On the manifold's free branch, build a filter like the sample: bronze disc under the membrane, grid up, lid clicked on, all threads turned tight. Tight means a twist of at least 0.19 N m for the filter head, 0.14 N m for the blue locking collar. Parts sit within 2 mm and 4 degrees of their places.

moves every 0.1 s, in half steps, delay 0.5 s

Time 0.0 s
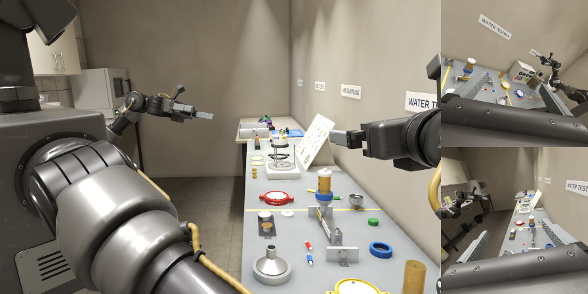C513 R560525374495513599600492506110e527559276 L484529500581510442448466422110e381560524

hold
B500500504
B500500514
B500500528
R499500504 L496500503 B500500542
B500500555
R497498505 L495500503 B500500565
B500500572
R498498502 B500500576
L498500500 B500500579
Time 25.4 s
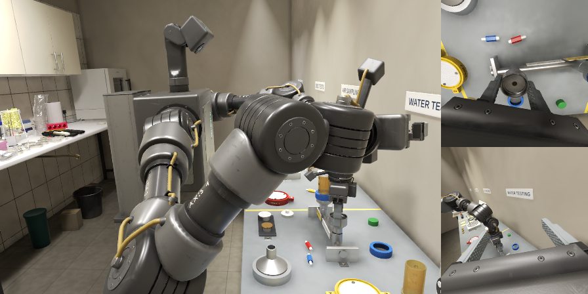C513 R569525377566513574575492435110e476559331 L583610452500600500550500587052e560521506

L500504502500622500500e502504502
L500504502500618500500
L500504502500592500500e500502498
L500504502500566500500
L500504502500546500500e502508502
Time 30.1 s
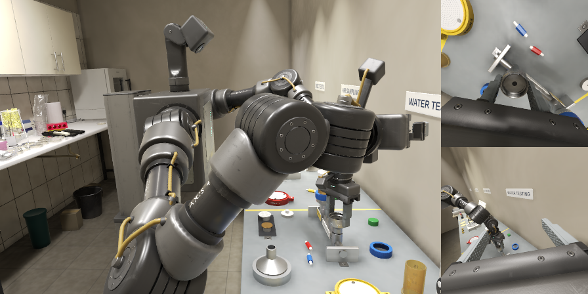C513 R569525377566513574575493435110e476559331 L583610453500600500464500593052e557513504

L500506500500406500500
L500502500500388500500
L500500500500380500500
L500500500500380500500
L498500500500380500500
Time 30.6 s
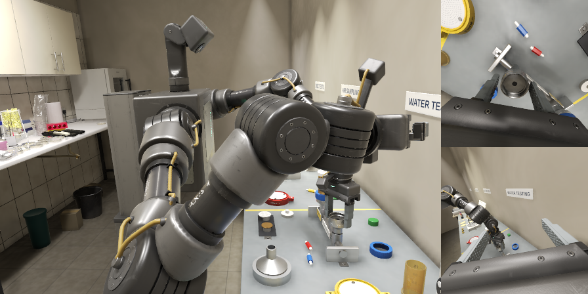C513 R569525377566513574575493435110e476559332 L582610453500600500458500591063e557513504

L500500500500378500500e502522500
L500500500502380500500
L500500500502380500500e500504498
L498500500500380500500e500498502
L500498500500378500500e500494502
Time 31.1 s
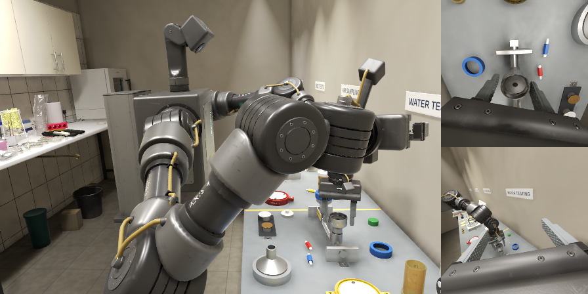C513 R569525377566513574575493435110e476559332 L583611453500600500404500527063e559520506

L498500502500380500500e500502500
L500500500500378500500e500500500
L498500500500378500500e500496502
L500500500500380500500
L500498500500380500500e500504500
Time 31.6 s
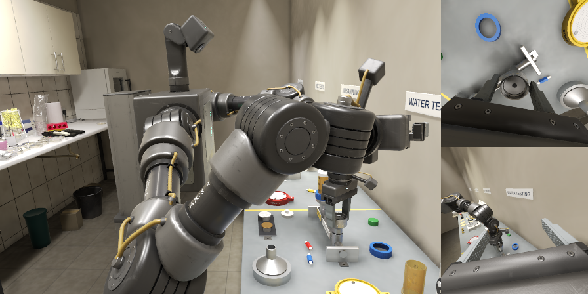C513 R569525377566513574575493435110e476559331 L583611452500600500424500435063e560523506

L500500502500378500500e500502500
L500500502500378500500e498492498
L498500500500380500500
L498500500500380500500e500502500
L500498500500380500500e500498500
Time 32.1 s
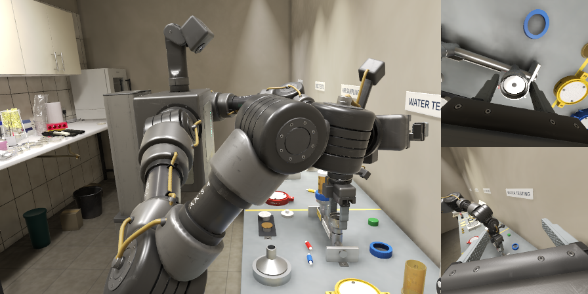C513 R569525377566513574575493435110e476559331 L582611452500600500511500401063e560523506

L500500502500378500500e497498496
L500500500500378500500e500500500
L500500500500378500500e500498500
L500500500500380500500e500500500
L498500500500380500500e500500500
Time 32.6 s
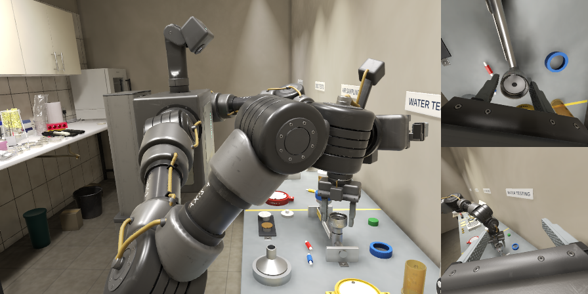C513 R569525377566513574575493435110e476559331 L582611452500600499589500454063e560524507

L500500500500382500500
L500498502500392500500
L500500500500412500500
L500500502500446500500
L500500500
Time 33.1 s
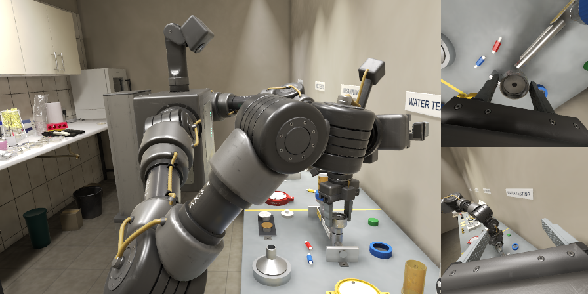C513 R569525377566513574575493435110e476559332 L582611452500600500588500548063e560523507

hold
hold
L498500500500502500460
L500500500500500500460
L500500500500500500460
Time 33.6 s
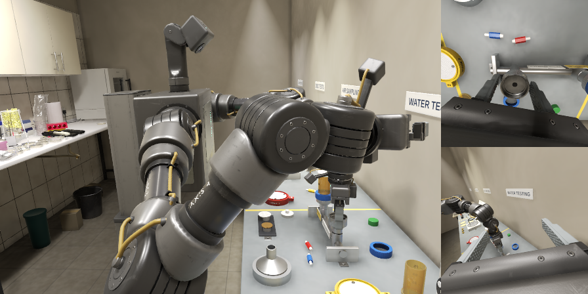C513 R569525377566513574575493435110e476559331 L582611452500600500529500596063e560527507

L500500500498500500460
L500500500500502500490
L500500500500520500490e500490500
L500500500498548500490
L500500498500582500500
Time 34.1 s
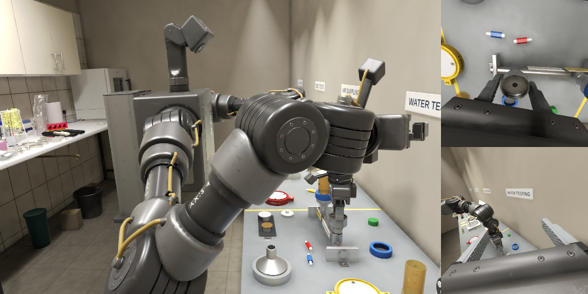C513 R569525377566513574575493435110e476559332 L582611453500600500527500596052e560527507

L500500498500604500500
L500500498500618500500e495470497
L500500498500620500500
L500500500500622502500
L500500500500620502500
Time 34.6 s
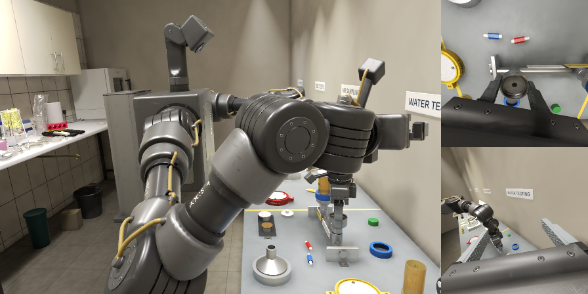C513 R569525377566513574575492435110e476559332 L582611453500600500539500592052e560525507

L500500500500622502500
L500500500500622502500e495488495
L500500500500622502500e500502500
L500500500500622502500e500506498
L500500500500620502500e500502500
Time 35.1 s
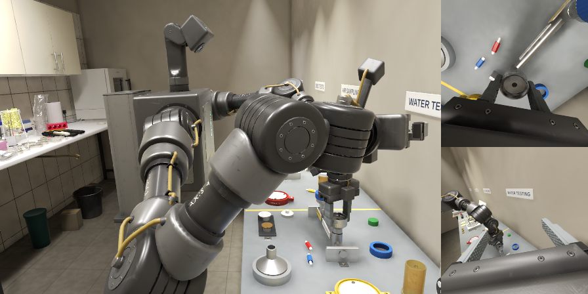C513 R569525377566513574575492435110e476559332 L582611453500600500596500527052e559519506

L500500500500622500500e497498495
L500500500500622500500e497498495
L500500500500622500500e499504496
L500500500500620500500e499504496
L500500500500620500500e499504496
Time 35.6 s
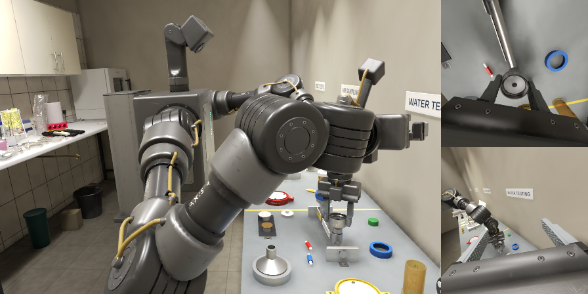C513 R569525377566513574575492435110e476559332 L582611453500600500576500435052e559517505

L500500500500622500500e497500495
L500500500500622500500e500502498
L500500500500622500500e497498495
L500500500500620500500e499504496
L500500500500622500500e497500495
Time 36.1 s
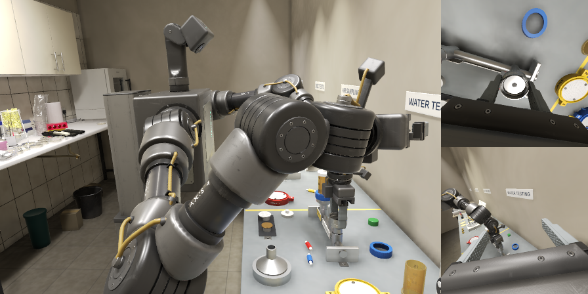C513 R569525377566513574575492435110e476559332 L582611453500600500488500401052e559517505

L500500500500620500500e500502498
L500500500500622500500e500502500
L500500500500622500500e500502498
L500500500500622500500e497496496
L500500500500624500500e497496496
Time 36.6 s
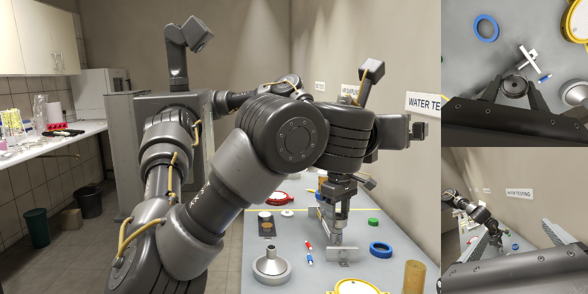C513 R569525377566513574575492435110e476559332 L582611453500600500411500455052e558517505

L500500500500616500500
L500500500500600500500
L500500500500570500500
L500500500500536500500
hold
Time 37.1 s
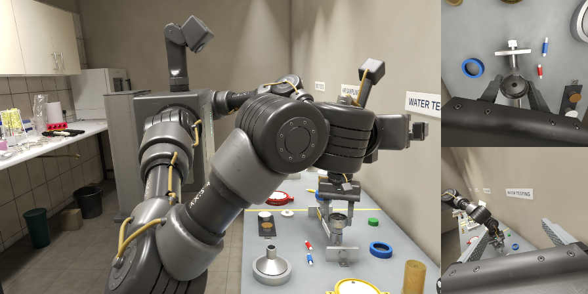C513 R569525377566513574575493435110e476559332 L582611453500600500412500548052e558517505

hold
L500500500500500500511
hold
hold
hold
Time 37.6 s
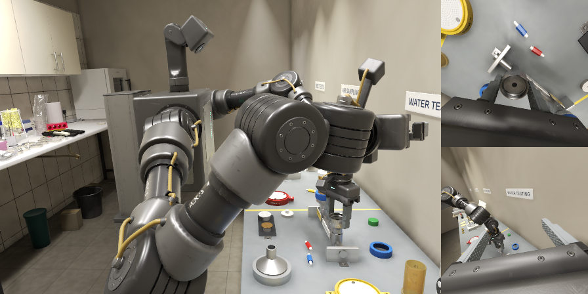C513 R569525377566513574575493435110e476559331 L582611453500600500464500593052e557514504

hold
L500500500500480500500
L500500500500452500500
L500500500500418500500
L500498500500396498500
L500500502500384500500
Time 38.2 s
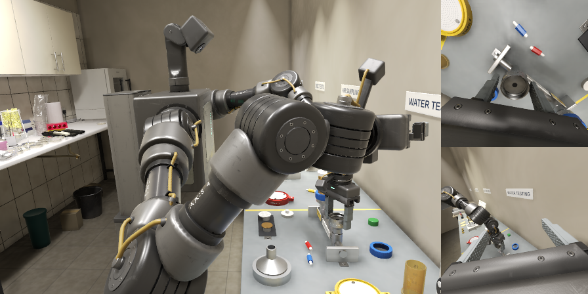C513 R569525377566513574575493435110e476559331 L582612452500600500465500594063e557514504

L500500502500380500500
L498500502500380500500
L500500500500378500500
L500500500500378500500e502516502
L500500500500378500500e500504500
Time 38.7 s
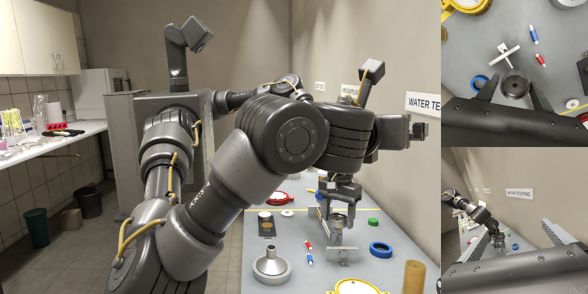C513 R569525377566513574575493435110e476559331 L582612452500600500428500569063e558517505

L498498500502378500500e500494500
L498500500500380500500e497498496
L500500500500380500500
L500502500500380500500e500502500
L500500502500378500500e500498502
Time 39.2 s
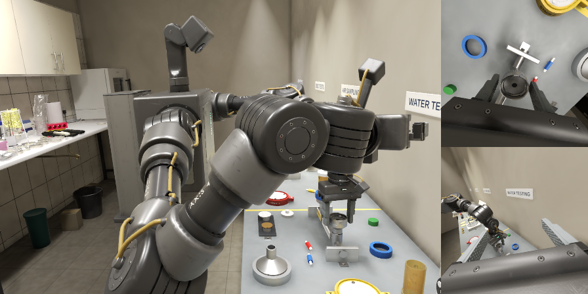C513 R569525377566513574575493435110e476559331 L582612452500600500402500479063e560524506

L500498502502378500500e500496500
L500498500500378500500e500500500
L500500500500378500500e500498500
L500500500500380500500
L500500502500378500500e500500502
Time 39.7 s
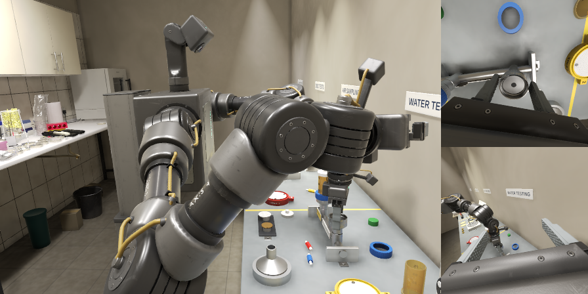C513 R569525377566513574575493435110e476559332 L582612452499600500463500407063e560524506

L500500500500378500500e500500500
L500500502500378500500e498492498
L498498500500378500500e500498500
L498500502500378500500e500498502
L500498500500378500500e500504498
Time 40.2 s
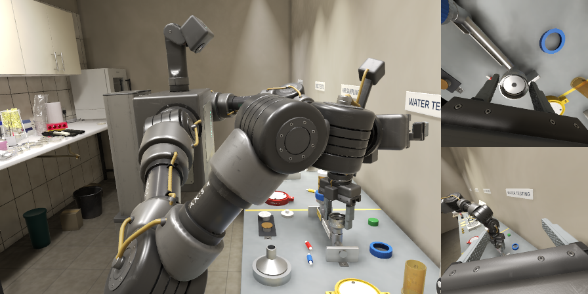C513 R569525377566513574575493435110e476559332 L582611452500600500557500418063e560524506

L500500500500378500500e500506498
L500500500500378500500e500504498
L498502502500378500500e500504500
L500500500500388500500e500502500
L500500500500400500500
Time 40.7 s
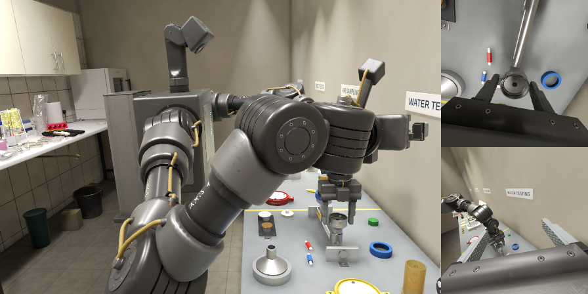C513 R569525377566513574575493435110e476559331 L582611452500600500600500501063e560523507

L500500500500430500500
L500498500500462500500
hold
hold
L498500500500500500460
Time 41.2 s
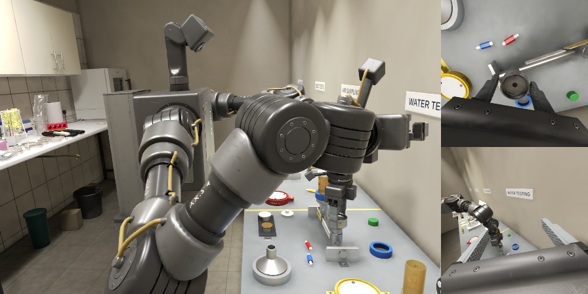C513 R569525377566513574575493435110e476559332 L582611452500600500555500583063e560524506

L500500500500500500460
L500500502500500500460
L500500502500500500460
L500500498498502500490
L500500500498520500490
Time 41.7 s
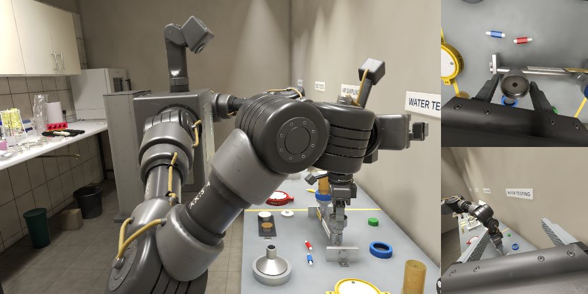C513 R569525377566513574575493435110e476559332 L582611452500600500526500596063e560526506

L500500498498550500490
L500500498498582500500e498476500
L500500498498604500500
L500500500498616500500
L500500500500620500500
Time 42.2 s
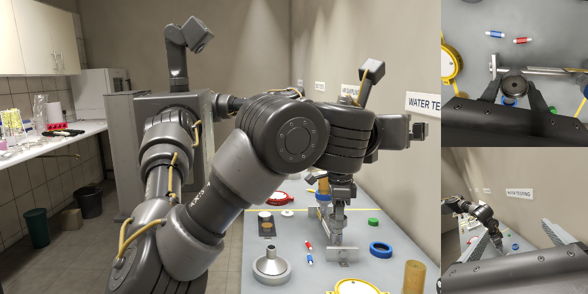C513 R569525377566513574575493435110e476559331 L582612453500600500527499596052e560526506

L500500500500622500500
L500500500500622500500
L500500500500622500500e494488493
L500500500500622500500e497496495
L500500500500622500500e502506502
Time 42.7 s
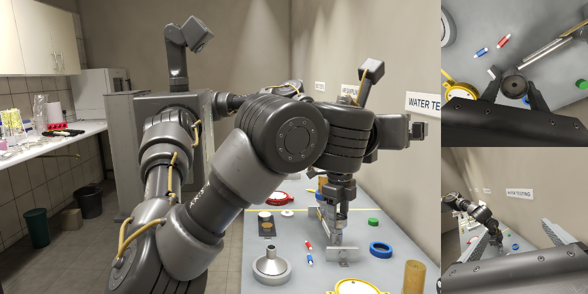C513 R569525377566513574575492435110e476559332 L582612453500600500584500555052e560521506

L500500500500620500500e500502498
L500500500500620500500e500502498
L500500500500622500500e497498495
L500500500500622500500e500502498
L500500500500622500500e497498495
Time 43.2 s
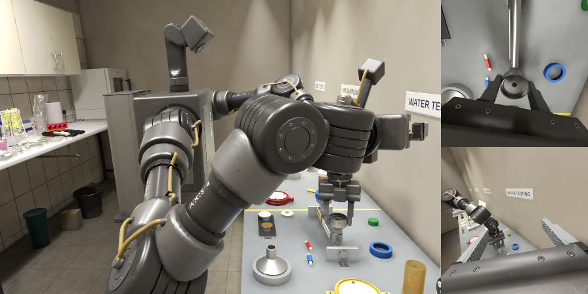C513 R569525377566513574575493435110e476559332 L582612452500600500592500460052e559517505

L500500500500622500500e497500495
L500500500500622500500e497500495
L500500500500622500500e499506496
L500500500500622500500e500502498
L500500500500622500500e500502498
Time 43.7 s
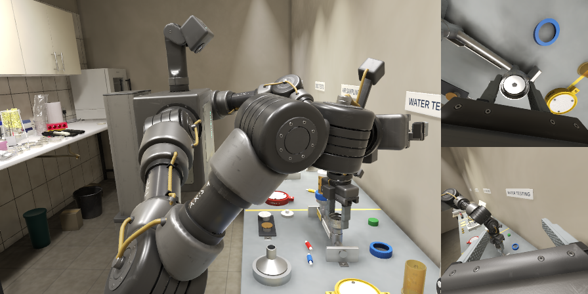C513 R569525377566513574575493435110e476559332 L582612453500600500518500402052e559517505

L500500500500622500500e497496496
L500500498500622500500e500502500
L500500498500622500500e500504500
L500500498500622500500e500504498
L500500498500620500500e500498502
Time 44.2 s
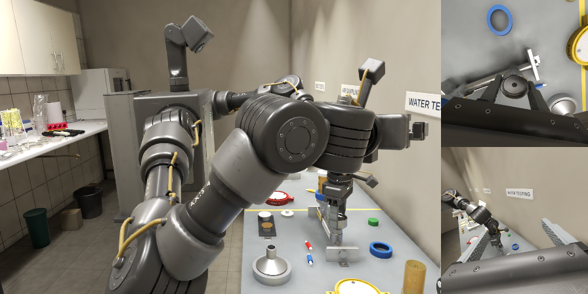C513 R569525377566513574575492435110e476559332 L582612453500600500428500430052e558517505

L500500498500602500500e500500500
L500500498500576500500
L500500498500552500500
L500500498500542500500e500498502
L500500498500540500500
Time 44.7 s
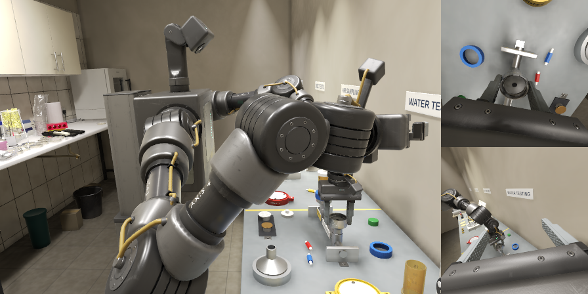C513 R569525378566513574575492435110e476559332 L582612453500600500402500521052e558518505

L500500498500540500500e503504505
L500500498500550500500
L500500498500566500500
L500500498500560500500
L500500498500536500500
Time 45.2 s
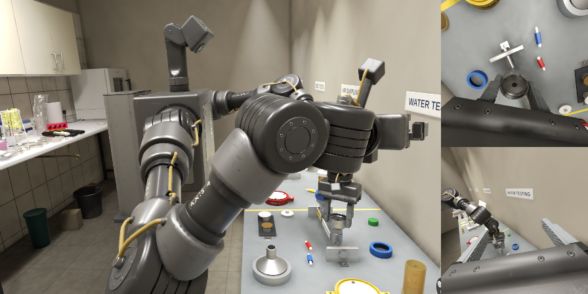C513 R569525377566513574575492435110e476559332 L582612453500600500427500569052e558517504

hold
hold
L500500498500498500511
hold
hold
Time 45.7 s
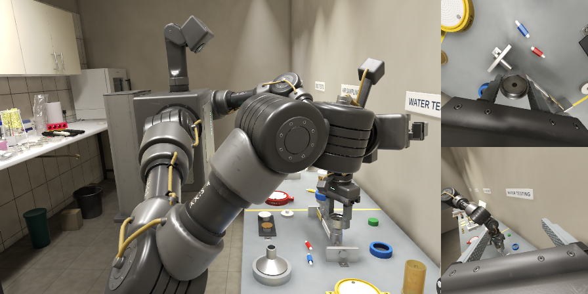C513 R569525377566513574575492435110e476559332 L582612453500600500462500593052e557516504

hold
hold
L498498502500482500500
L498498502500452500500
L500500502500420500500
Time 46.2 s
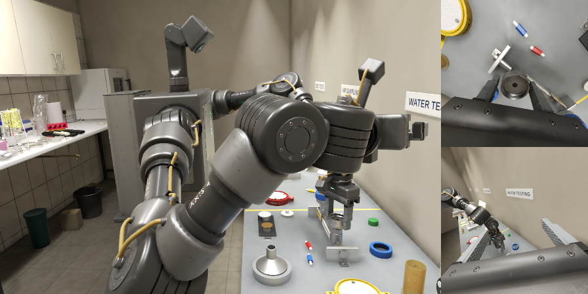C513 R569525377566513574575493435110e476559332 L582612452500600500465500594063e557515504

L500502502500396500500
L500500502500386500500
L500500500500380500500
L500500500500382500500
L498500500500382500500e505520505
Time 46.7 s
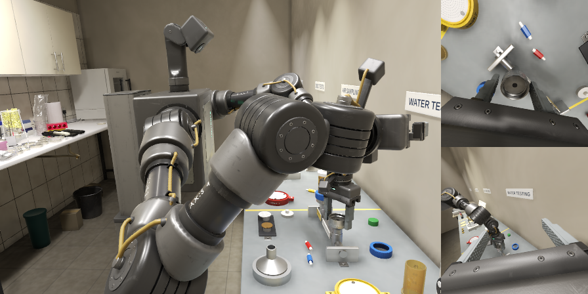C513 R569525377566513574575493435110e476559332 L582612452500600500448500585063e558516504

L500500500500380500500e503506504
L500500500500380500500
L500500500500380500500e500500500
L500500500500380500500
L500498502502382500500e500496500
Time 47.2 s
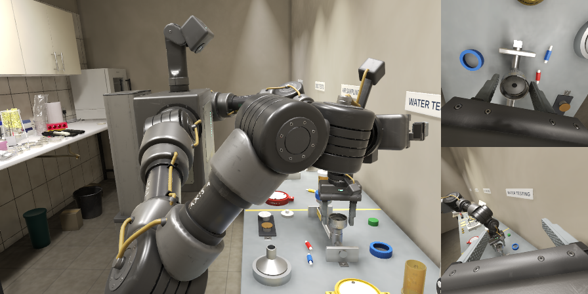C513 R569525377566513574575493435110e476559332 L582612452500600500400500510063e559522506

L498500502502380500500e500496500
L500500502502380500500e497490496
L500500500500380500500e500498500
L500500500500380500500e500502500
L500500500500380500500e503502504
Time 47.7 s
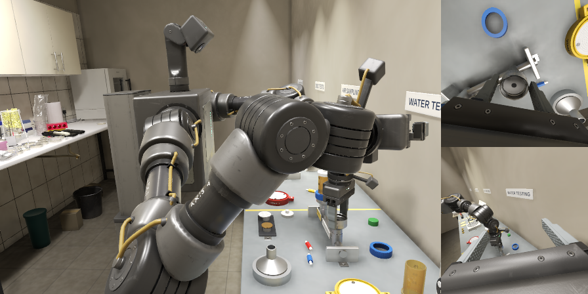C513 R569525377566513574575493435110e476559332 L582612452500600500436500424063e560524506

L500500500500390500500
L500498500500402500500e503498504
L498500500500430500500
L500500502500464500500
L500500500500488500500
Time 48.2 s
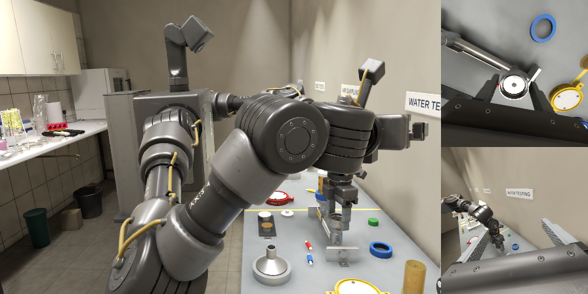C513 R569525377566513574575493435110e476559332 L582612452499600500527500404063e560524506

hold
hold
L498500500500500500460
L498500502500500500460
L498500502500500500460
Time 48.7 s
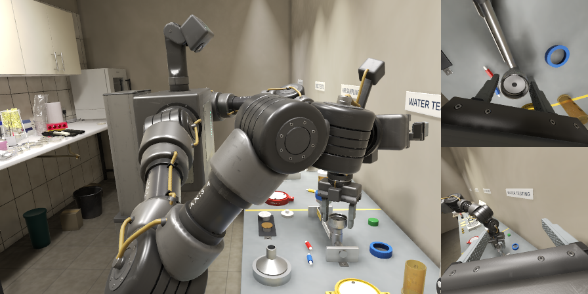C513 R569525377566513574575493435110e476559332 L582612452500600500576500435063e560524506

L500500502500502500460
L500500500500502500490
L500500500500500500490
L500500500500506500490
L500500500500534500500
L500500500500566500500
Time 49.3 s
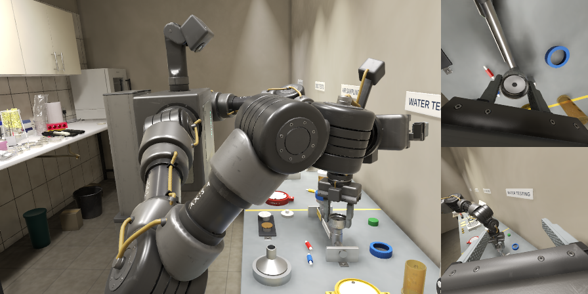C513 R569525377566513574575493435110e476559332 L582612452500600500576500435052e560524507

L500500500500594500500
L502500500500610500500
L502500500500618500500
L502500500500622500500
L502500500500622500500e495484497
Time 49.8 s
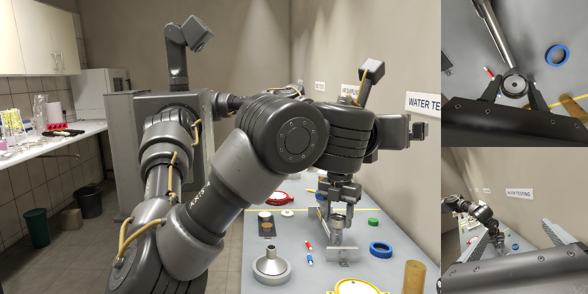C513 R569525377566513574575493435110e476559332 L582612452500600500571500430052e560524506

L502500500500618500500e498492500
L502500500500602500500e500500502
L502500498500586500500
L502500498500568500500e500502500
L502500498500554500500
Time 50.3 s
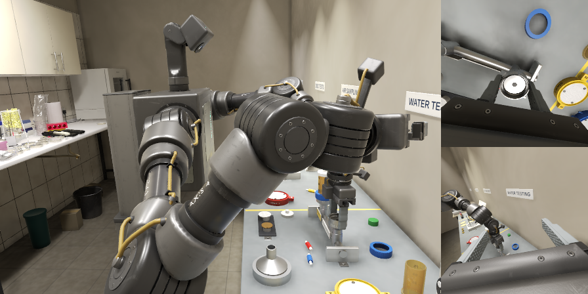C513 R569525377566513574575492435110e476559332 L582612453499600500494500400052e559518505

L502500498498544500500
L502500498498534500500
L502500498500522500500
hold
hold
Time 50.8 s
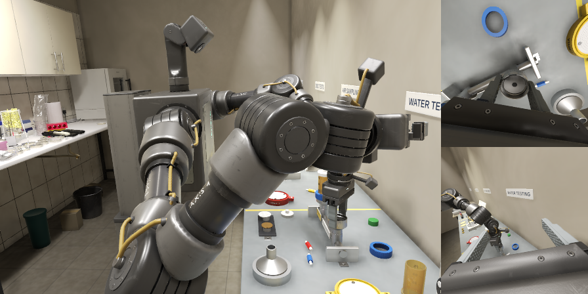C513 R569525378566513574575492435110e476559332 L582612453500600501425500434052e558517504

L500500500500500500500
hold
hold
hold
hold
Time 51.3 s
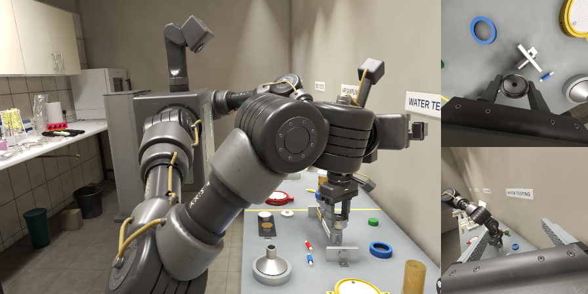C513 R569525377566513574575492435110e476559332 L582612453500600501412500453052e558516504

L500500500500500500512
hold
hold
hold
L500500500
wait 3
